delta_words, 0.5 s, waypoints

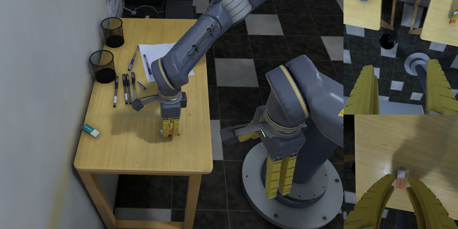R -8 772 554, -2 100 0, -12 0 99, 30. L 194 576 315, 0 100 0, -26 0 97, 110. Camera 809, 0 79 62, 100 0 0

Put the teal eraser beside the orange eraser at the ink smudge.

R left 72 up 15 away 7 tipnear 3 ccw 2 tipleft 18 open 18 L right 0
